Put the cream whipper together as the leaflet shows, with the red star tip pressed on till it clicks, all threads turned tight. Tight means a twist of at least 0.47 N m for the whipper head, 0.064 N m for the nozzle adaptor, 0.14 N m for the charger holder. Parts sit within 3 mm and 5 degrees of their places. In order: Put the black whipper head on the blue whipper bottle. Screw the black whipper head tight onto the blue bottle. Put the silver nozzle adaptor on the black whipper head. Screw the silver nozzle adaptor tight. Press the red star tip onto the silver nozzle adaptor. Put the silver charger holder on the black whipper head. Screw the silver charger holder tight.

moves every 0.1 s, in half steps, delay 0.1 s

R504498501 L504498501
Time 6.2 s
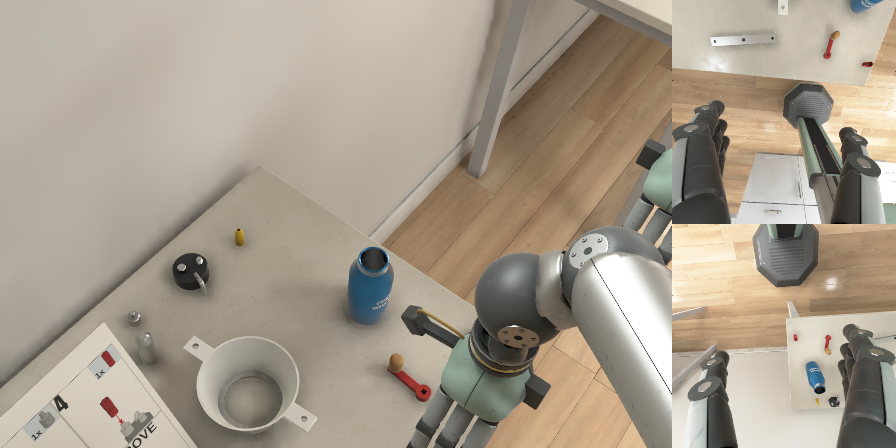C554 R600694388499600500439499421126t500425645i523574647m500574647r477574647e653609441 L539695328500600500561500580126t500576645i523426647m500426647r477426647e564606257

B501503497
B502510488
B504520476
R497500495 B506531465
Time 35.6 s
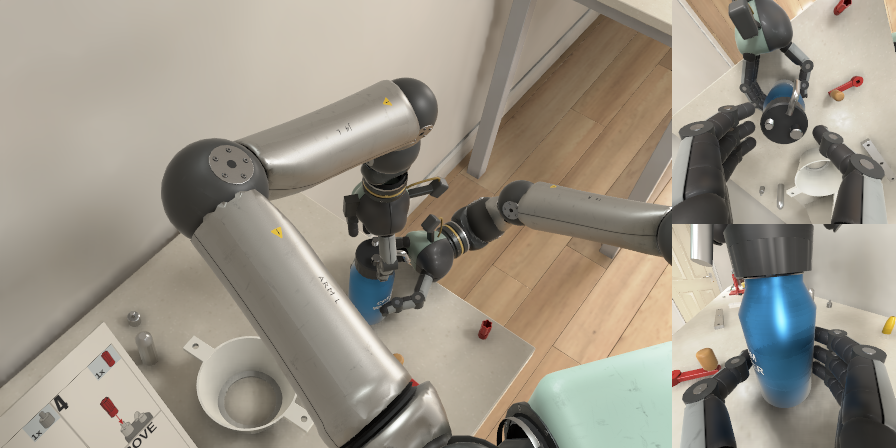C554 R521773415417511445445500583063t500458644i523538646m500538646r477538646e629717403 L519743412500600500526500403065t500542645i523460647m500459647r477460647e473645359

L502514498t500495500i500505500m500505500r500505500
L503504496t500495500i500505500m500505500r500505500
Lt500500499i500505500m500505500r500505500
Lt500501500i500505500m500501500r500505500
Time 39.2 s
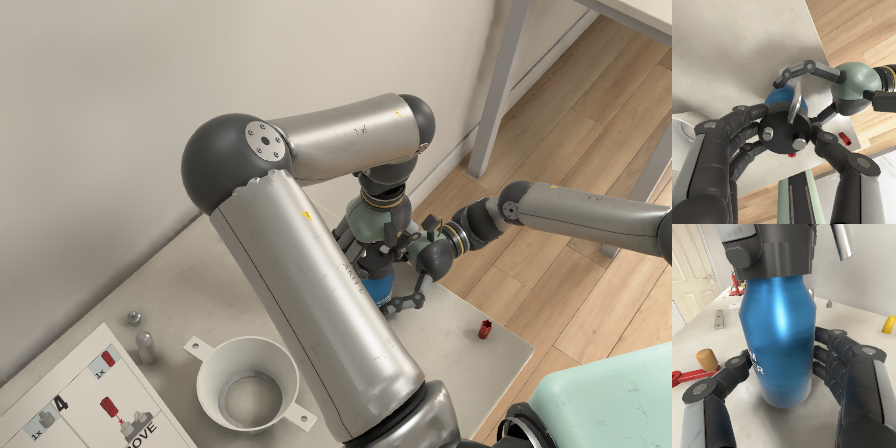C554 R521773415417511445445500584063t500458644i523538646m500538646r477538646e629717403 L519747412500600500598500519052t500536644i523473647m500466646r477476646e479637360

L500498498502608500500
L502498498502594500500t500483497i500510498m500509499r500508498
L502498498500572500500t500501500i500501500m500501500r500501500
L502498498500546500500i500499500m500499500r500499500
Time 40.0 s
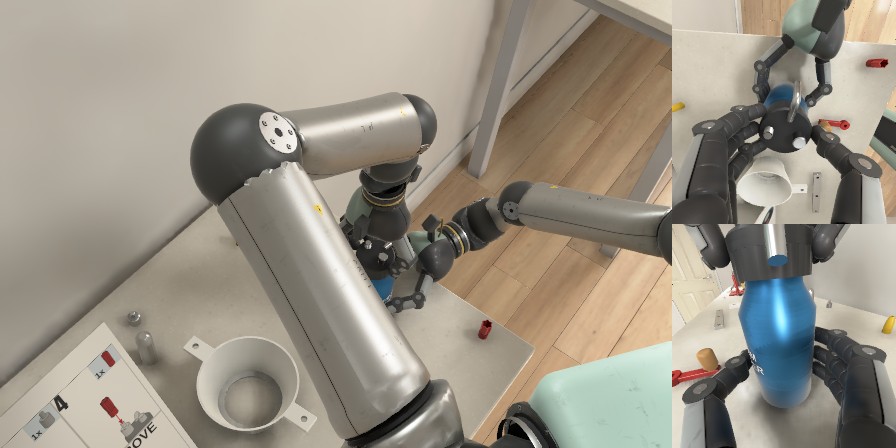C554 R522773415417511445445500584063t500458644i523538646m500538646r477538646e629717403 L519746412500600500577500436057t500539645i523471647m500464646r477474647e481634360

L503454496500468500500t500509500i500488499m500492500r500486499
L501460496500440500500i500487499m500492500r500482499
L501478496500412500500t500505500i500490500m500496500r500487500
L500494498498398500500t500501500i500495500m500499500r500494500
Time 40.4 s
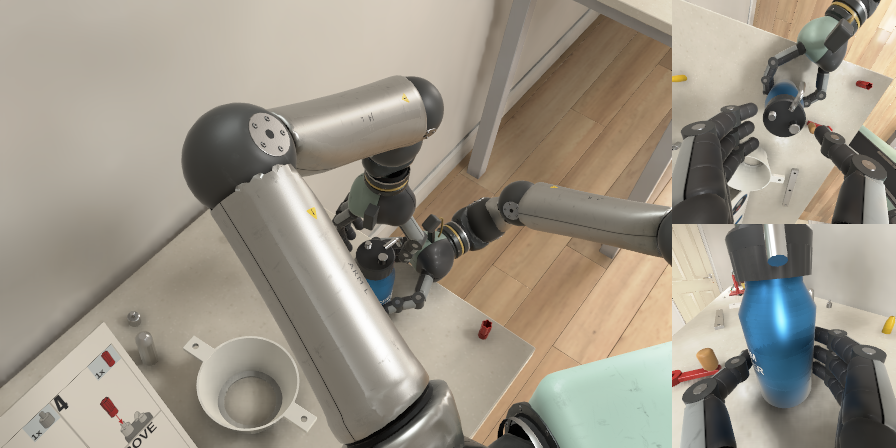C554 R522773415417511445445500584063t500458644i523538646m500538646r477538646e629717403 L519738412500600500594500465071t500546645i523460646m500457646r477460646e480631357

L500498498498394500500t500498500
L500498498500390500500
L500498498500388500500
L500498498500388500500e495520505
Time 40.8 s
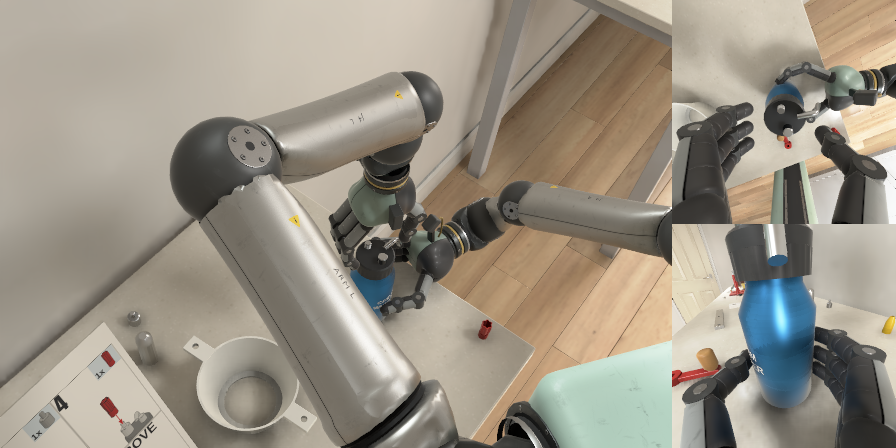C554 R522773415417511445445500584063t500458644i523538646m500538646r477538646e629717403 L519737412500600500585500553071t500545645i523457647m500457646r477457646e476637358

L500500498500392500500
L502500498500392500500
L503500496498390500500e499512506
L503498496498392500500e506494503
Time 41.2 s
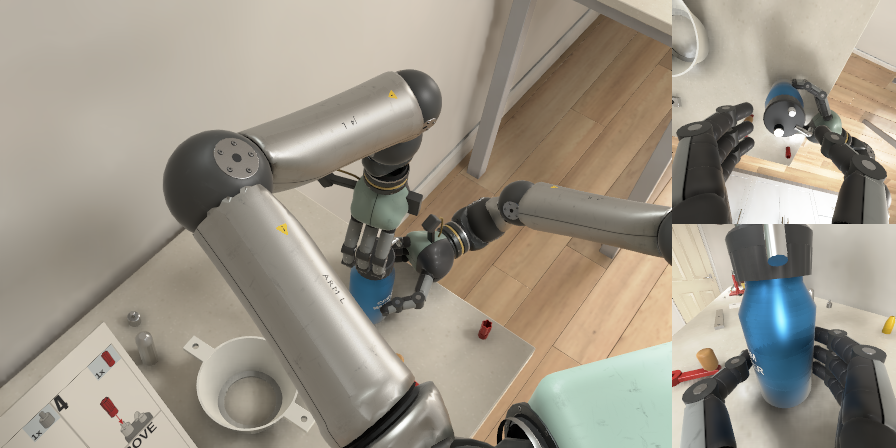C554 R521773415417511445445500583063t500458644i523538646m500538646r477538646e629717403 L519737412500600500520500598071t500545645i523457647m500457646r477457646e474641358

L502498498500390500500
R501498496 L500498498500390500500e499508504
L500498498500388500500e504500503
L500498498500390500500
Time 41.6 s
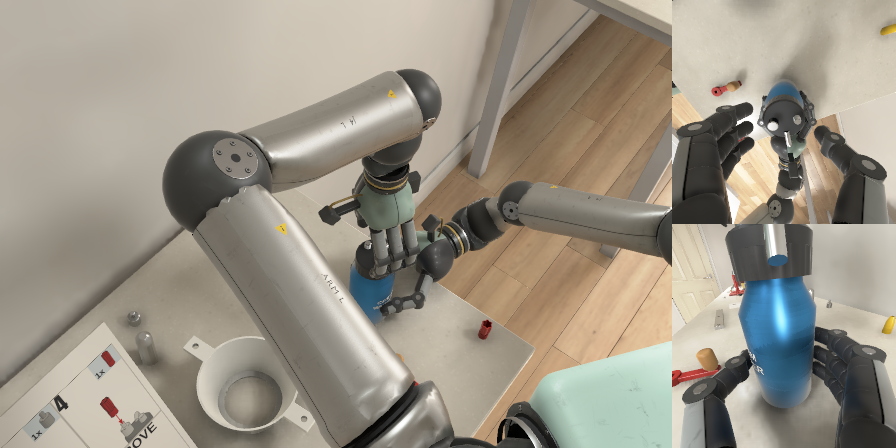C554 R521773415417511445445500583063t500458644i523538646m500538646r477538646e629717403 L519737412500600500441500581071t500545645i523457647m500457646r477457646e474640358

L503498496498390500500e504500503
L500498498498392500500e506496503
L502498498500392500500
L503500496500392500500e502500502
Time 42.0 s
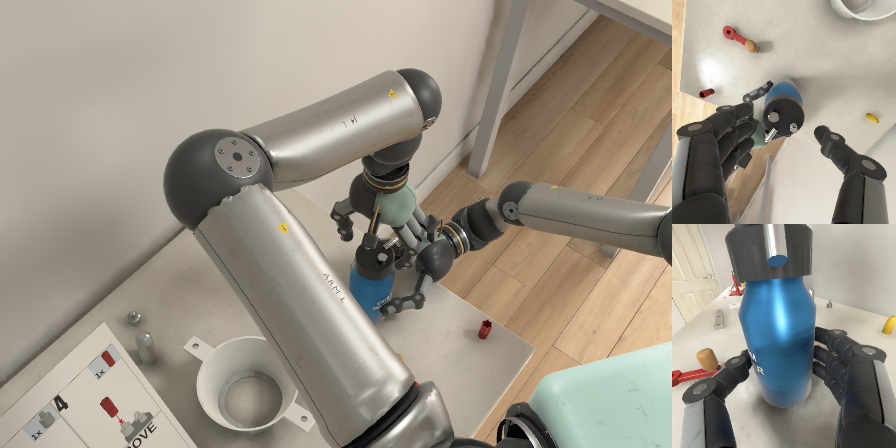C554 R521773415417511445445500583063t500458644i523538646m500538646r477538646e629717403 L519737412500600500402500521071t500545645i523457647m500457646r477457646e474640358

L501500496500390500500
L500496498500392500500e504500503
L500498498500392500500e504494501
L502498498500392500500
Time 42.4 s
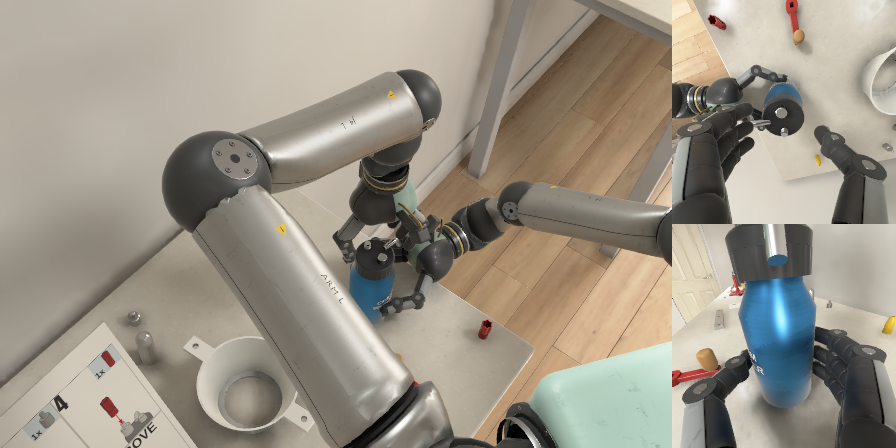C554 R521773415417511445445500583063t500458644i523538646m500538646r477538646e629717403 L519737412500600500424500435071t500545645i523457647m500457646r477457646e474640358

L502498498500390498500e504500503
L500502498500390498500e504498503
L500502498500392500500
L502516498498410500500t500496500i500503500m500504500r500504500
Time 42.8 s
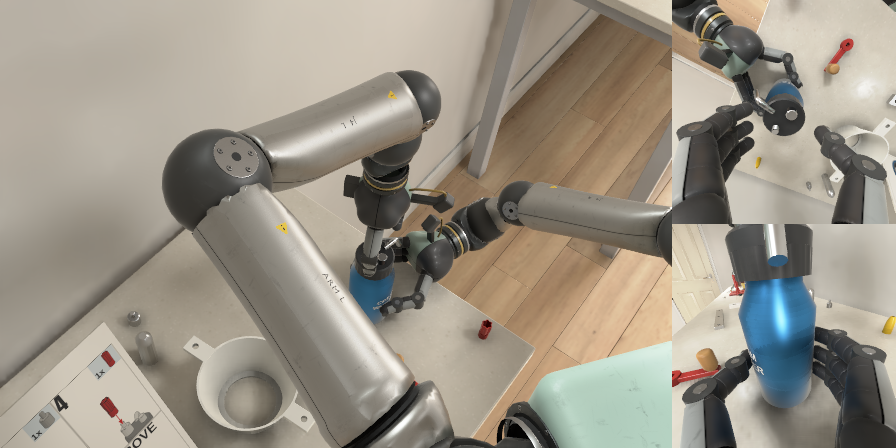C554 R521773415417511445445500583063t500458644i523538646m500538646r477538646e629717403 L519738412500600500486500401071t500545645i523457647m500457646r477457646e474640358

L500536498500436500500t500495500i500505500m500505500r500505500
L500540498500462500500t500495500i500505500m500505500r500505500e500528510
L500532498500484500500t500495500i500505500m500505500r500505500e503518509
L502520498t500495500i500505500m500505500r500505500e503512507
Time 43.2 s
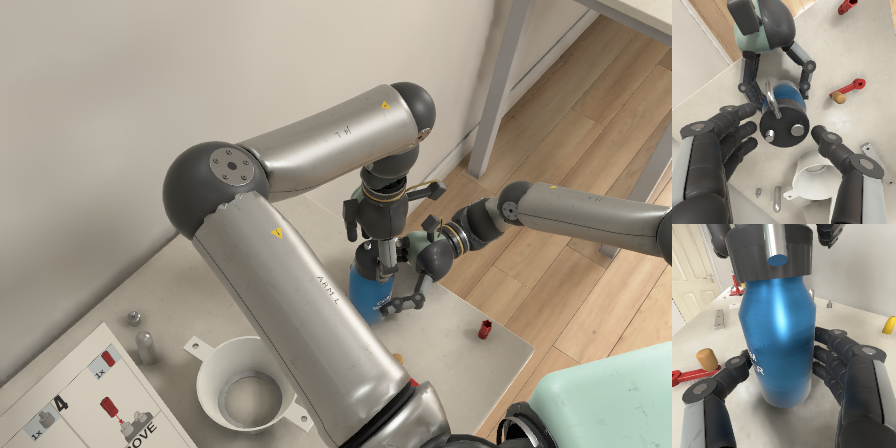C554 R521773415417511445445500583063t500458644i523538646m500538646r477538646e629717403 L519745412500600500528500404062t500541645i523461647m500461647r477462646e473646360

Lt500495500i500505500m500505500r500505500
Lt500500501i500505500m500505500r500505500
Lt500501500i500505500m500499500r500505500
Li500505500r500505500
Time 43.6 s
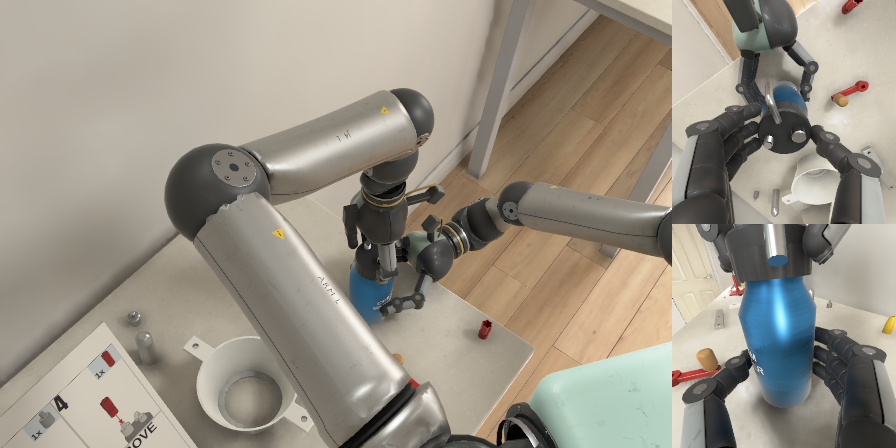C554 R521773415417511445445500583063t500458644i523538646m500538646r477538646e629717403 L519747412500600500528500404057t500539645i523467647m500464647r477467646e473648360

Li500505500r500505500
Li500505500r500505500
Li500505500r500505500
Li500501500r500505500
L500498498500510500500t500499500m500501500r500501500
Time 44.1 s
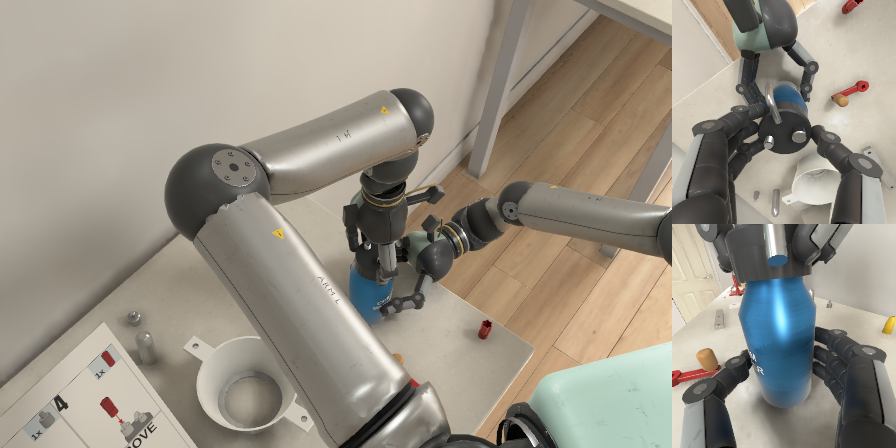C554 R521773415417511445445500583063t500458644i523538646m500538646r477538646e629717403 L519747412500600500528500404059t500540645i523472647m500463647r477473647e473648360

L502498498500528500500t500486498i500507498m500507499r500505498
L502500498500554500500t500474494i500514496m500513498r500511497
L502500498502584500500t500467490i500519495m500517497r500516495e512484504
L502498498502602500500i500518495
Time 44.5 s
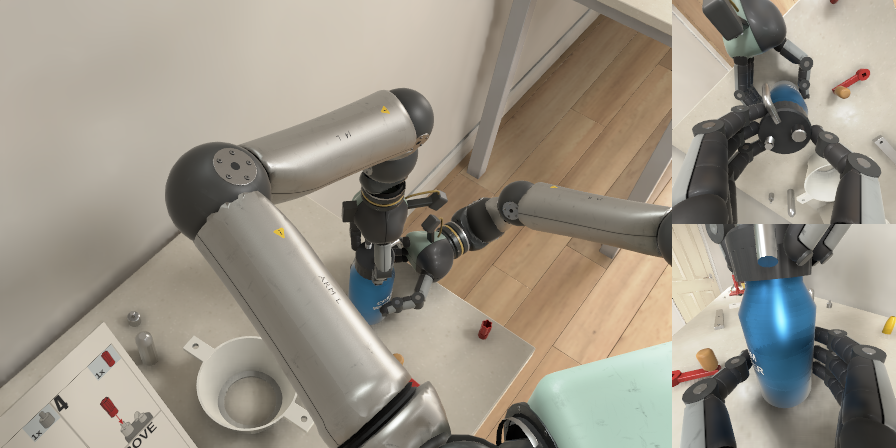C554 R521773415417511445445500583063t500458644i523538646m500538646r477538646e629717403 L519747412500600500507500400054t500537645i523472647m500465646r477475646e474647361

L505500497500608500500t500468489i500520494m500518496r500517495
L505500497500610500500t500468490e515480505
L503500496502608500500
L503500496502610500500
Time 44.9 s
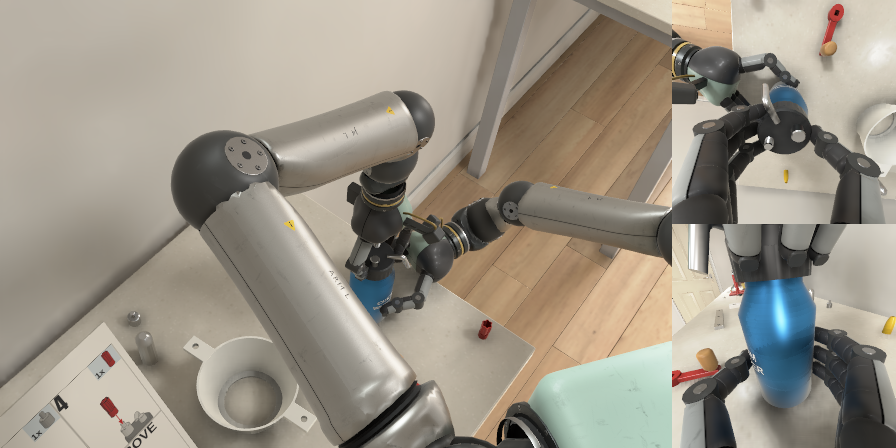C554 R521773415417511445445500584063t500458644i523538646m500538646r477538646e629717403 L519747412500600500427500431053t500536644i523473646m500465646r477476646e476641360

L503500496500612500500e520478503
L503500496500610500500e513490504
L503500496502612500500
L501500496502610500500e503502505
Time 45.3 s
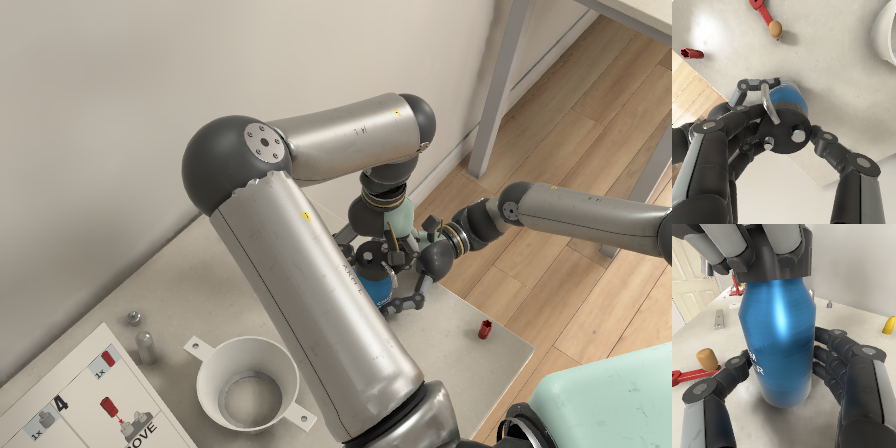C554 R521773415417511445445500584063t500458644i523538646m500538646r477538646e629717403 L520747412500600500400500497053t500536644i523473646m500465646r477476646e478638360

L499502496500610502500e501506504
L499502496500612500500e499508504
L501502496502610500500e500506502
L499502496502608500500
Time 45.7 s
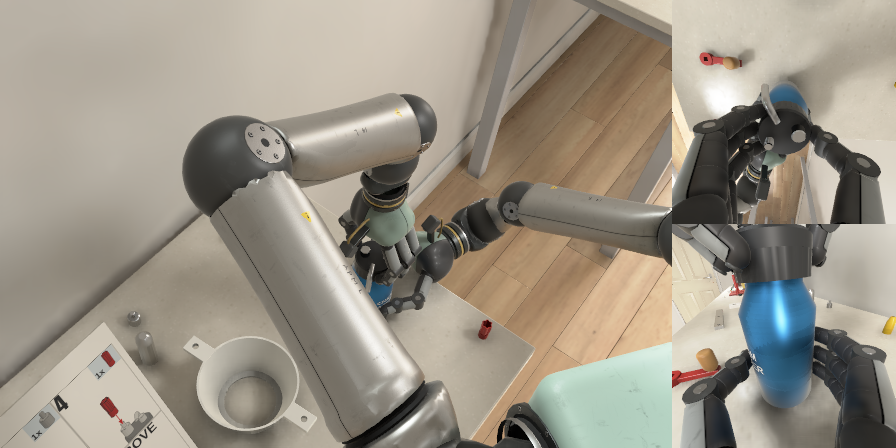C554 R521773415417511445445500584063t500458644i523538647m500538646r477538646e629717403 L520747412500600500430501572053t500536644i523473646m500465646r477476646e478638361

L498502498502610502500e501506504
L498502498502612502500
L498502498500610500500e499506504
L498502498500606500500
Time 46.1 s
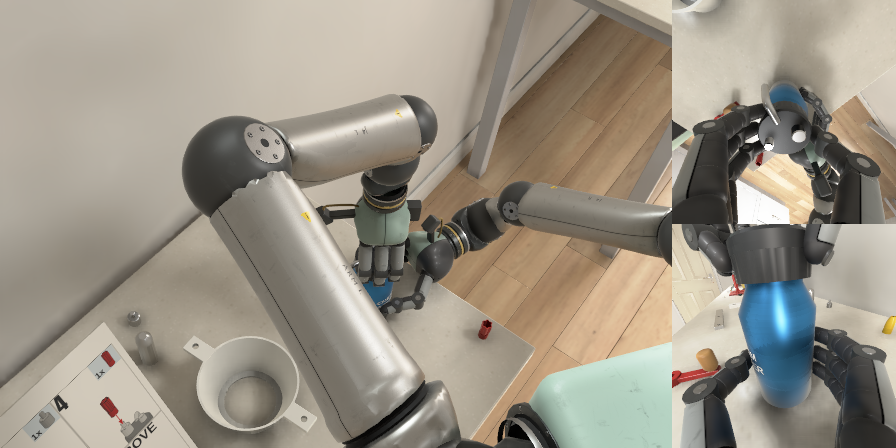C554 R521773415417511445445500584063t500458644i523538647m500538646r477538646e629717403 L520747412500600500505500600053t500536644i523473646m500466646r477476646e479638361

L498504500502604500500e496510501
L498504500502594500500
L498502500502576500500
L498502500502558500500
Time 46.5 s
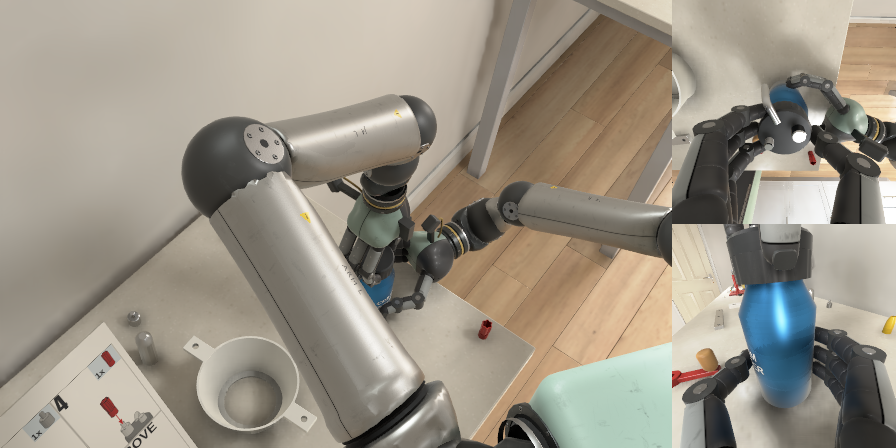C554 R521773415417511445445500584063t500458644i523538646m500538646r477538646e629717403 L519747412500600499577500563053t500536644i523473646m500466646r477476646e479637361

L500502500500544500500e499508504
L500502500500530500500
Le491518503
L500502500502506498500
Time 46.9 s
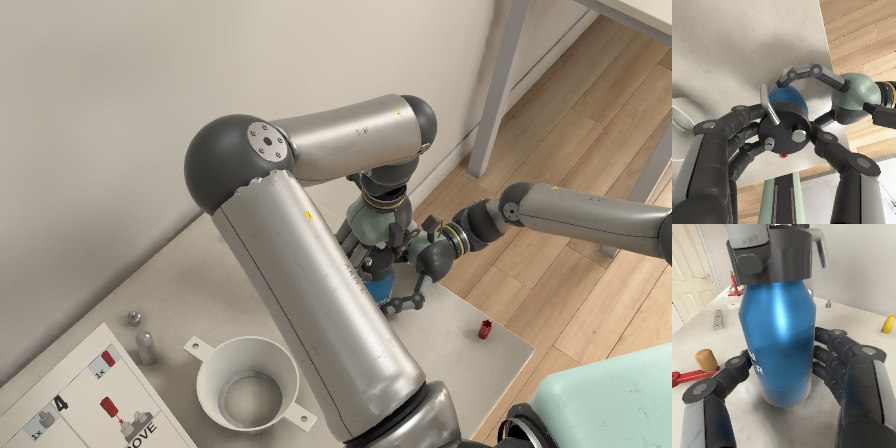C554 R521773415416511446446500584063t500458644i523538646m500538646r477538646e630717403 L519747412500600499591501541053t500536644i523473646m500466646r477476646e479638361

hold
hold
Lt500475494i500515497m500513498r500512497
Lt500491499i500505499m500505500r500504499
Lt500501500i500499500m500499500r500499500
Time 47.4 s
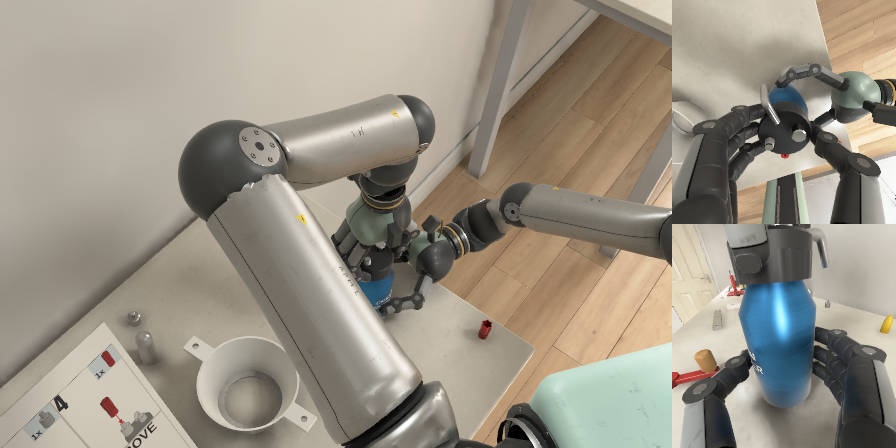C554 R521773415416511447446500584063t500458644i523538646m500538646r477538646e630718403 L519747412500600500592500539053t500536644i523473646m500466646r477476646e478639360

hold
Lm500499500r500499500
Lt500500499i500499500m500499500r500498500
Lt500502500i500497500m500497500r500496500
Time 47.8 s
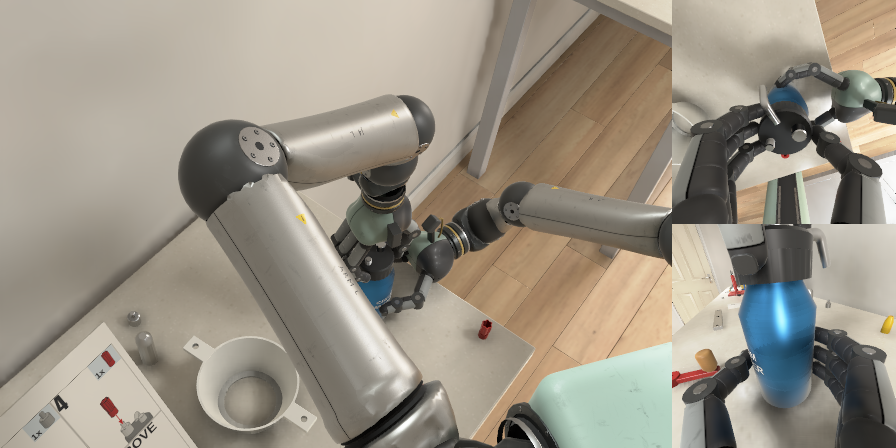C554 R521773415417511446446500584063t500458644i523538646m500538646r477538646e629717403 L519748412500600500592500538057t500539645i523471647m500464646r477475646e478639360

Lt500506500i500491500m500494500r500490500
Lt500510500i500487500m500491500r500481500
Lt500508500m500494500
Lt500503500m500497500r500491500
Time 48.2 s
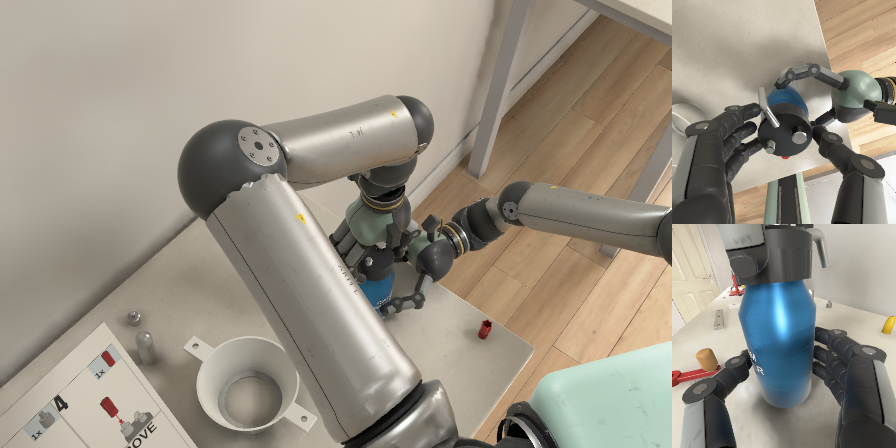C554 R521773415417511445445500584063t500458644i523538646m500538646r477538646e629717403 L519748412500600500592500538067t500543644i523463647m500459646r477466646e477639360

Lt500499500m500501500
Lm500501500
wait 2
L500496498
L500492498
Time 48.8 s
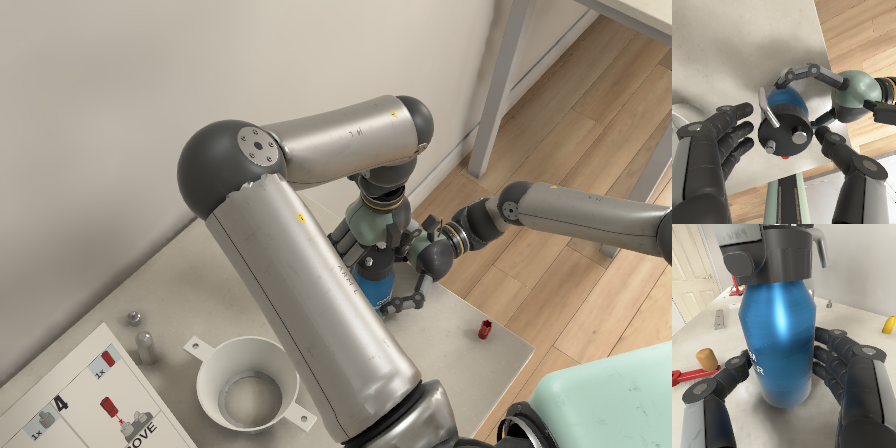C554 R521773415417511445445500584063t500458644i523538646m500538646r477538646e629717403 L519748412500600500592500538071t500546644i523457647m500457646r477457646e477639360

L501476496
L503458496
L502444498
L503442496
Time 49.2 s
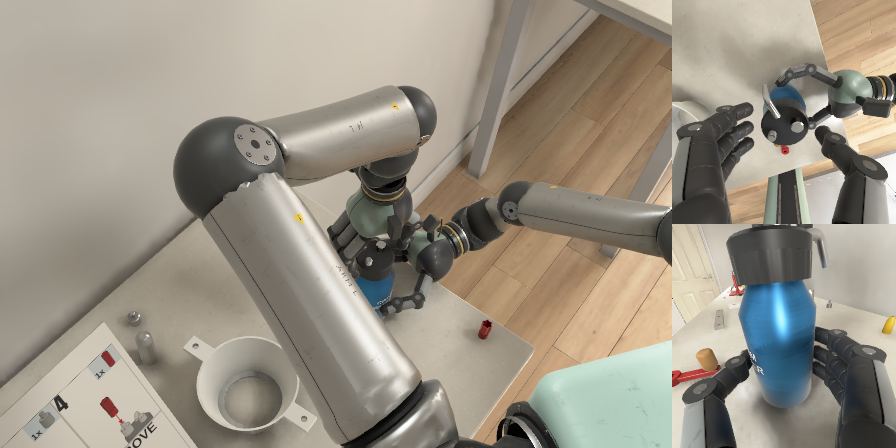C554 R521773415417511445445500584063t500458644i523538646m500538646r477538646e629717403 L519742412500600500592499538071t500546644i523457647m500457646r477457646e477637359

L500456498
L500476498
L502490498
L502496498
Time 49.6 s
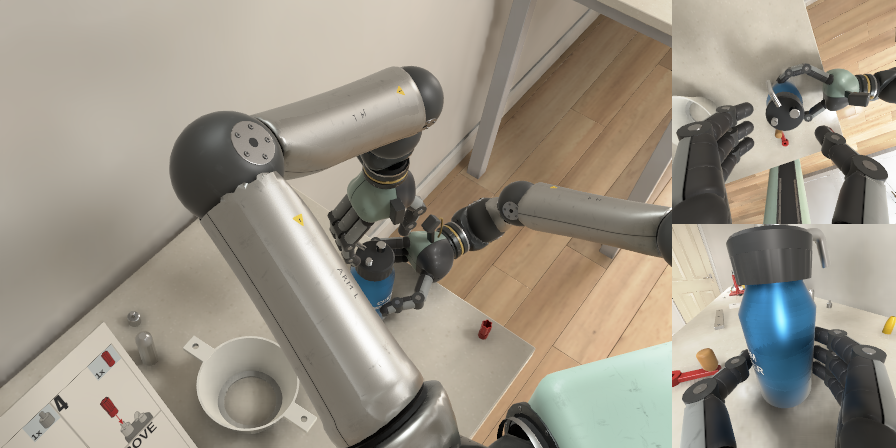C554 R521773415417511445445500583063t500458644i523538646m500538646r477538646e629717403 L519734412500600500592500538071t500546644i523457647m500457646r477457646e477632356

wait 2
Lt500501501i500497501m500499501r500497501
Lt500508503i500486500m500491502r500485501
Lt500519503i500465497m500480502r500460495
Lt500524501i500454490m500474500r500452487
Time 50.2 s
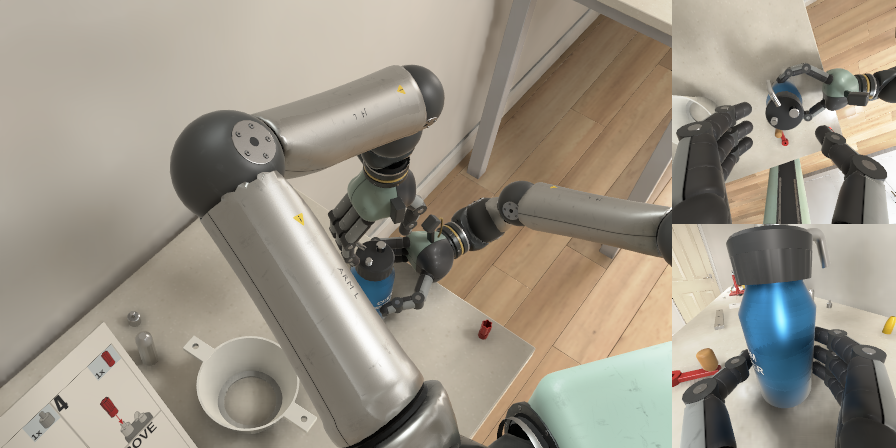C554 R521773415417511445445500583063t500458644i523538646m500538646r477538646e629717403 L519734412500600500592500538076t500548645i523453647m500454647r477452647e477632356

Lt500521499i500460486m500478498r500463486
Li500479488r500480489
Lt500508498i500487490r500491494
Lr500493495
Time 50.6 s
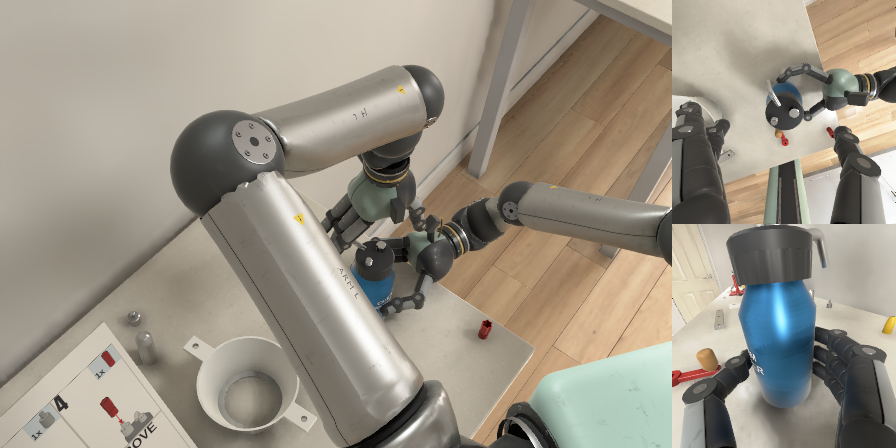C554 R521773415417511445445500583063t500458644i523538646m500538646r477538646e629717403 L519734412500600500592500538126t500571646i523405635m500427647r477405635e477632356

Li500492493r500495496
L500496498500496500500t500498499i500496497m500503500
L496492497500490500500t500493500m500507500
L488486496500480500500t500490500m500510500
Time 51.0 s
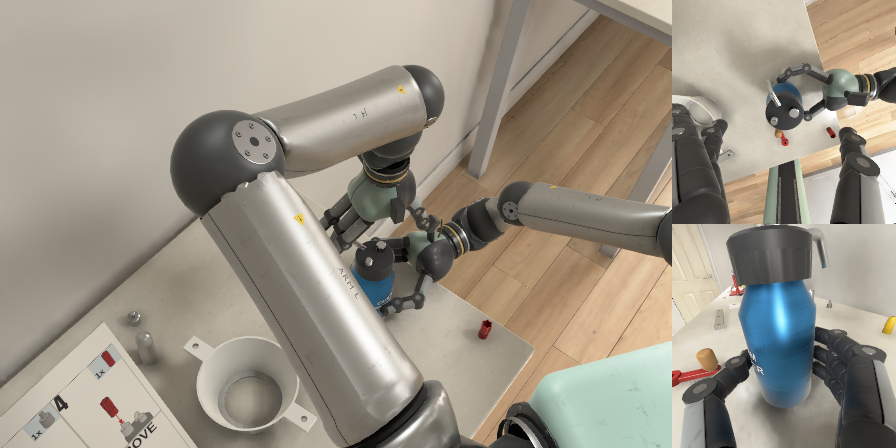C554 R521773415417511445445500583063t500458644i523538646m500538646r477538646e629717403 L519734412500600500592500539126t500575645i523398630m500427647r477398630e477632356

L479480494500466500500t500490500m500510500
L464478494500452500500t500491500m500510500
L453482492500440500500t500492500m500511500
L444488493500432500500t500494499m500511499
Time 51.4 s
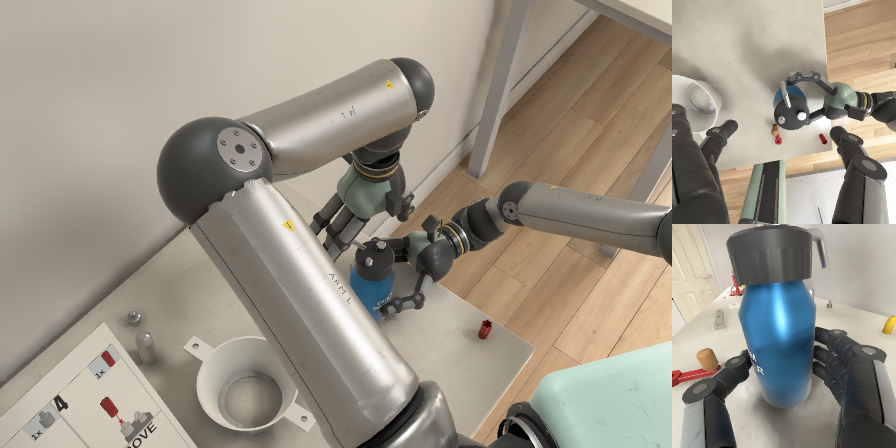C554 R521773415417511445445500583063t500458644i523538646m500538646r477538646e629717403 L514730412500600500580500560106t500563646i523398629m500439647r477399630e474632353

L440498492498430500500t500494499m500511499
L439506492498432500500t500494499m500511500e475514482
L439510492500432502500t500493500m500511501
L439510492500432502500t500492500m500511501
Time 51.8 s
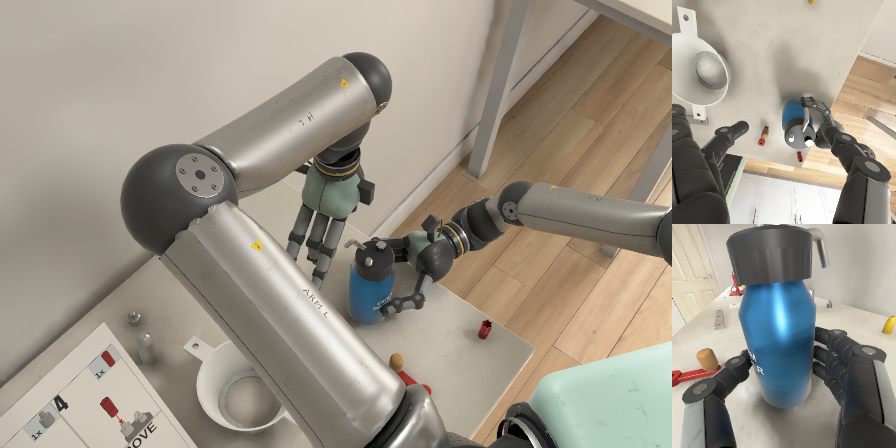C554 R521773415417511445445500583063t500458644i523538646m500538646r477538646e629717403 L501730410501600500540500592085t500556645i523397629m500453646r477399630e467635348

L441514490500432500500t500491500m500512500
L440516492500432500500t500491500m500512500
L440516492500430500500t500491500m500512500
L442518493500432500500t500491500m500505500
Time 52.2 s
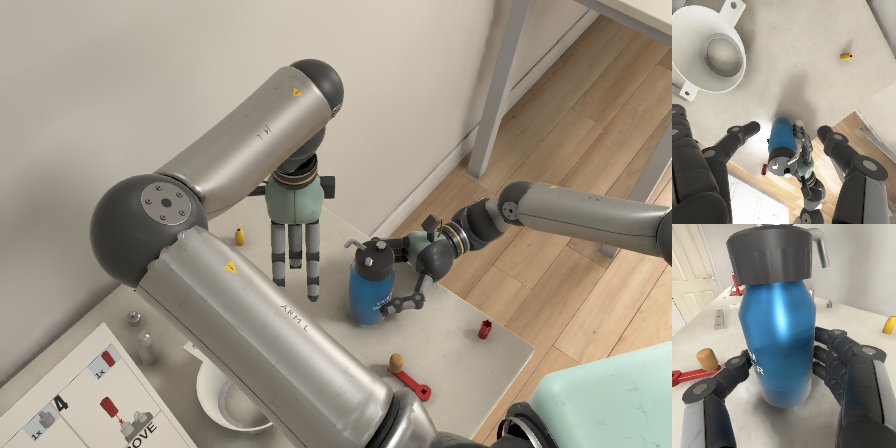C554 R521773415417511445445500583063t500458644i523538646m500538646r477538646e629717403 L488733409500600500488500599063t500547645i523397629m500466647r477399631e460640343

L440518492500432500500t500491500m500505500e486520489
L440520492498432500500t500490500
L442520493500432502500t500489500
L443522491500430502500t500499499m500502499
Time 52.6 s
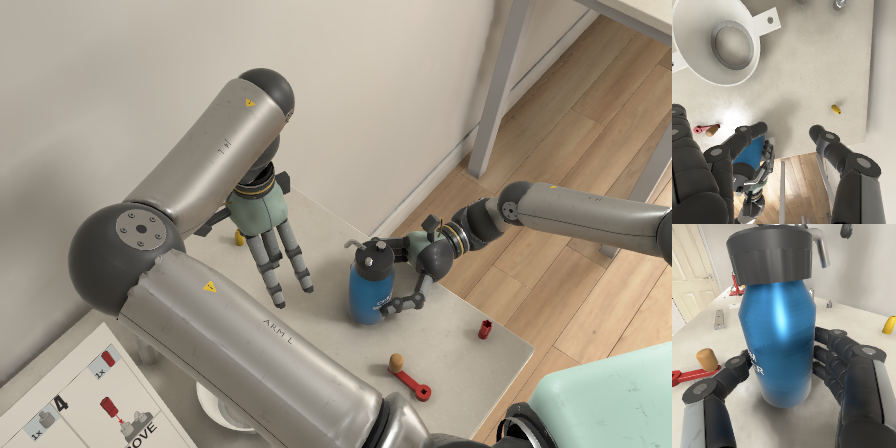C554 R521773415417511445445500584063t500458644i523538646m500538646r477538646e629717403 L474737408501600500441501581046t500538645i523397629m500474647r477399631e456645339

L442522493500430500500t500492498i500502502m500513496r500500499
L442522493500432500500t500498500i500500499m500499500r500499499
L444524493500432500500t500496500i500500499m500497501r500498498
L444524493500430500500i500499499m500495501e494518497
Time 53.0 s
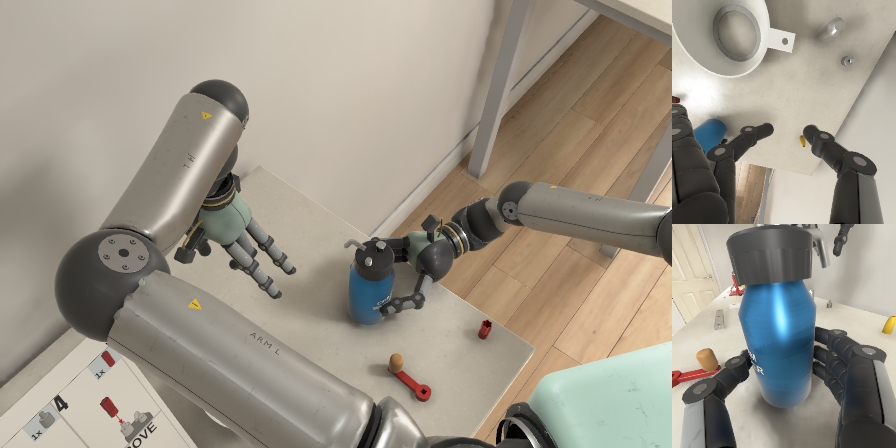C554 R521773415417511445445500584063t500458644i523538646m500538646r477538646e629717403 L461743407501600500408501540032t500531644i523398630m500481645r477401632e453650336

L444524493500432502500t500497500m500497500r500496496
L444524493500432502500m500499500
L445526491500430500500
L444526493500432500500
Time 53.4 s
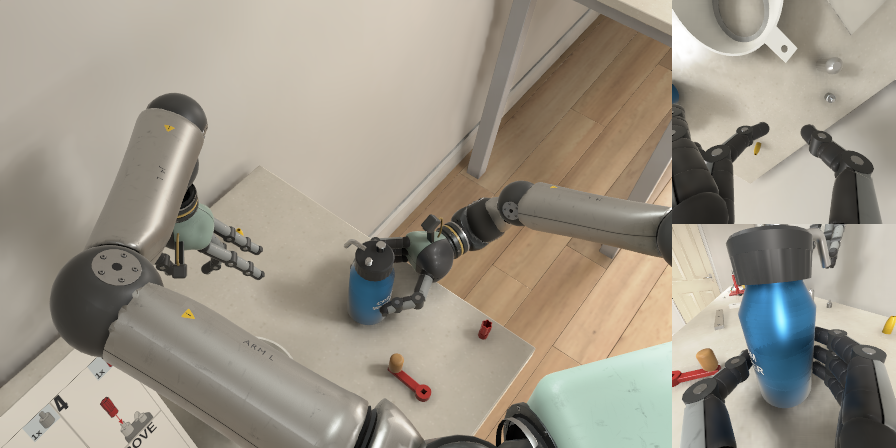C554 R521773415417511445445500584063t500458644i523538646m500538646r477538646e629717403 L447749405500600499402500482035t500528645i523397629m500475646r477400632e451656334

L446528493500432500500
L450528494500434500500
L451530492500434502500
L457528493502440502500
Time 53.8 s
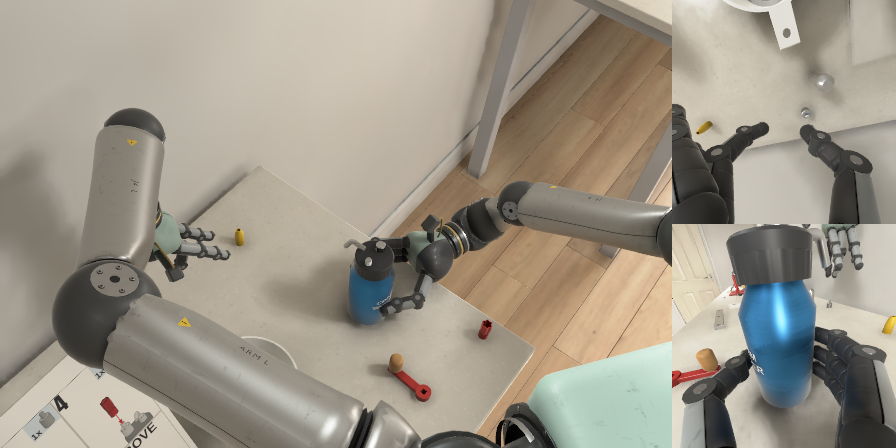C554 R521773415417511445445500584063t500458644i523538646m500538646r477538646e629717403 L436755404501600499419500441035t500528645i523397629m500475646r477400632e450661335

L463526494502446500500
L471524493500456500500e507514517
L481520495500464500500e511516518
L488512498500476502500e506512515
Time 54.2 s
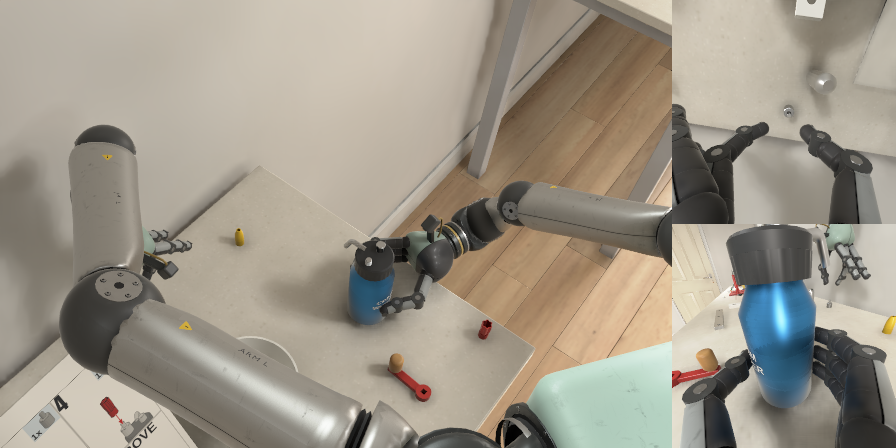C554 R521773415417511445445500584063t500458644i523538646m500538646r477538646e629717403 L427762403501600500450500413035t500528645i523397629m500475646r477400632e450666337

L492508497500484502500
L498502498502492500500
L501500496502496500500
hold
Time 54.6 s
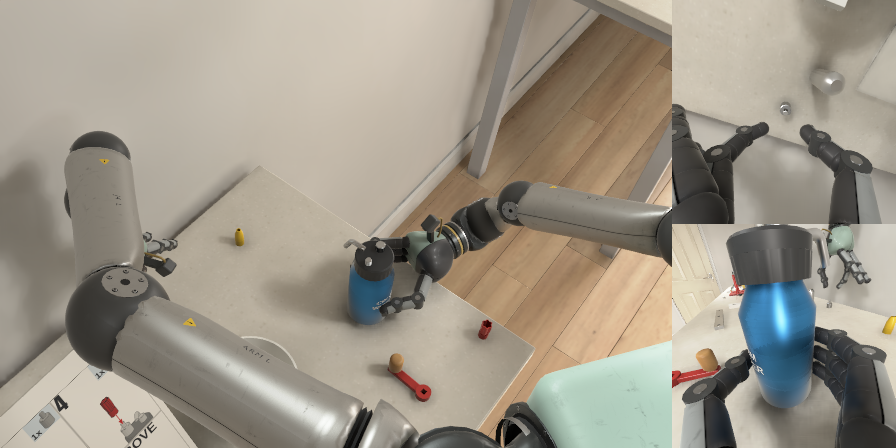C554 R521773415417511445445500583063t500458644i523538646m500538646r477538646e629717403 L425764403500600500462500407035t500528645i523397629m500475646r477400632e451667337

L502498498
hold
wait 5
L506496499
hold
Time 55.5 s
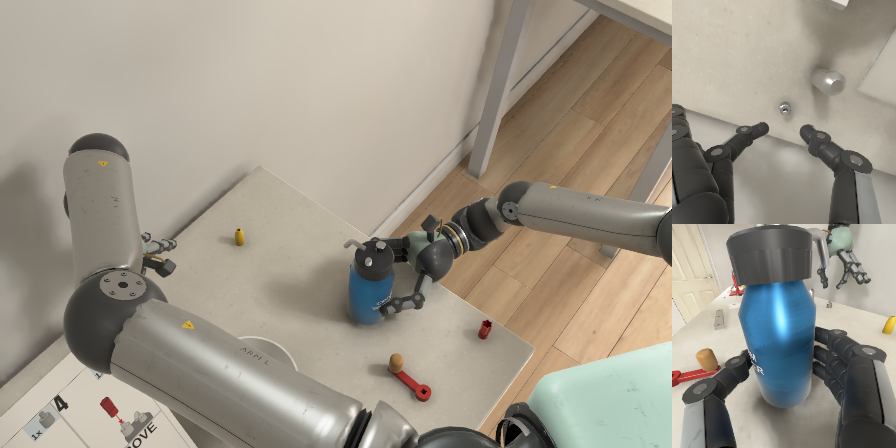C554 R521773415417511445445500583063t500458644i523538646m500538646r477538646e629717403 L425764403500600500463500407035t500528645i523397629m500475646r477400632e451667337

hold
hold
L503506496
L503518496
L503534496
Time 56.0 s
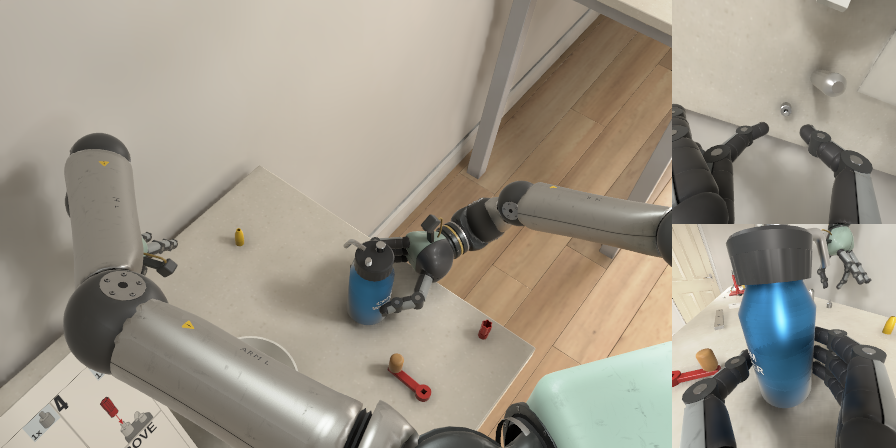C554 R521773415417511445445500583063t500458644i523538646m500538646r477538646e629717403 L425765403500600500463500407035t500528645i523397629m500475646r477400632e451668337

L503546496t500499500m500501500r500497497
L503548496t500496500m500504500
L505542497
L505532497t500496500m500504500r500497497
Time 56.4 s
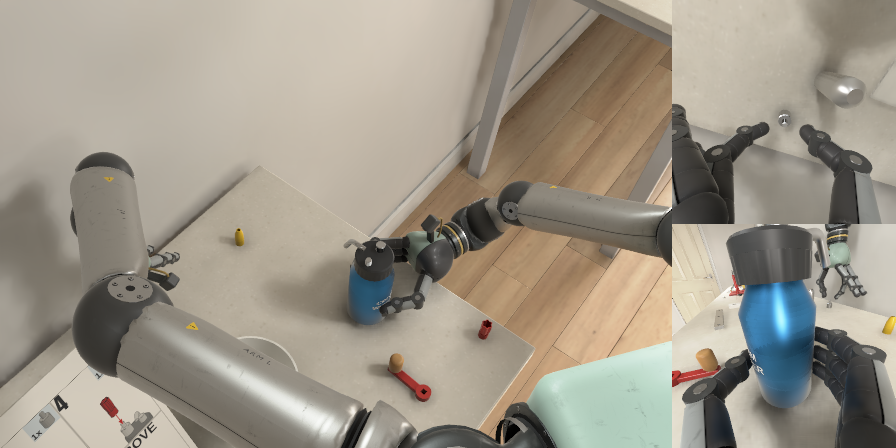C554 R521773415417511445445500583063t500458644i523538646m500538646r477538646e629717403 L425774403500600500463500407033t500527645i523397629m500476646r477401632e451673339

L505522497t500499500
L502510498t500494498i500504503m500510497r500499499
L502502498t500498500i500500501m500500501r500496497
L502498498t500496499i500501501m500506498r500497497
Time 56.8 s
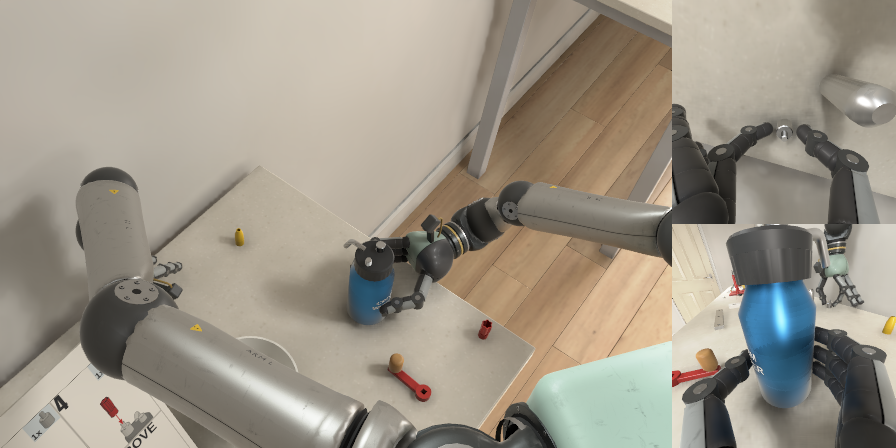C554 R521773415417511445445500583063t500458644i523538646m500538646r477538646e629717403 L426780403500600500463500407024t500523644i523398630m500481646r477401633e452676340

Lt500501501i500498498m500496501r500496496
Lt500499501m500501501
Lt500498501m500502501
Lt500497501
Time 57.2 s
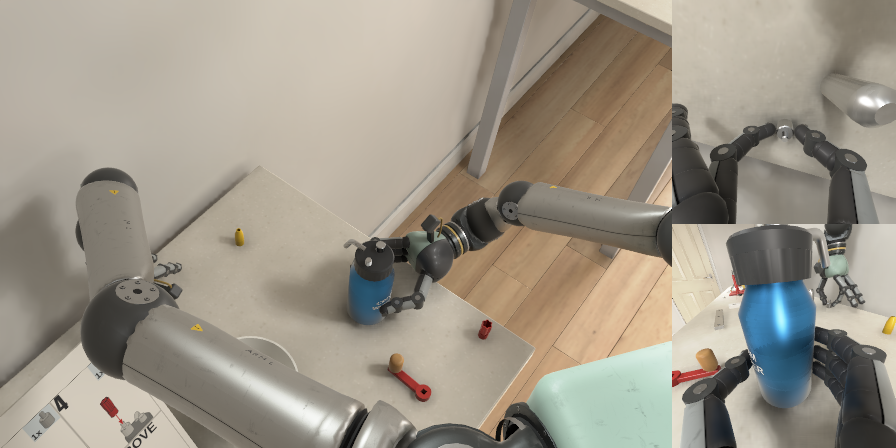C554 R521773415417511445445500583063t500458644i523538646m500538646r477538646e629717403 L425780403500600500463500407021t500521644i523398630m500482646r477398630e452676340

Lt500496500m500505500
Lt500499500m500501500
Lt500495498i500501501m500508497r500502502
Lt500490496i500503503m500516493r500505504
Lt500486494i500506505m500521490r500506505
